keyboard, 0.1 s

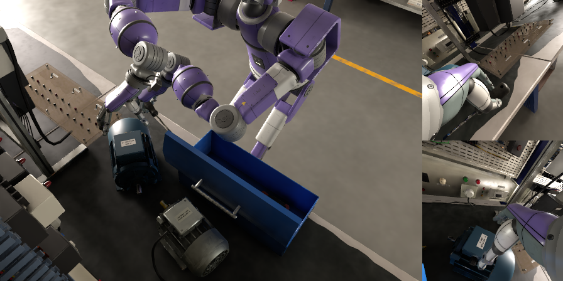R -231 743 609, 5 98 -18, -96 0 -28, 96, tips 15 -12 123, 21 106 124, 4 105 125, -13 107 122. L -220 917 862, -11 99 12, 89 4 45, 23, tips 20 -27 124, 17 -66 125, 4 -64 125, -13 -59 121. Camera 985, 2 80 60, 100 -2 0

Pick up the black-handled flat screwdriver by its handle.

L> d12 r9 e4 j1 x15
